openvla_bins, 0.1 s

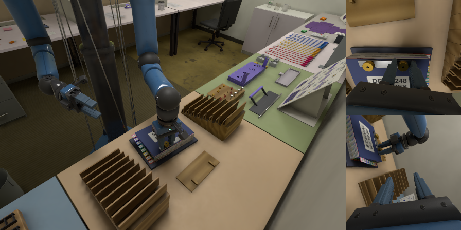R -280 -19 655, 87 43 -24, 8 -61 -78, 50. L -27 112 723, -5 73 68, -88 28 -37, 32. Base. Camera 656, 5 -73 -68

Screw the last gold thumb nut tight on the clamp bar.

128 128 128 128 128 128 136 128 126 127 128 128 128 190 128 128 128
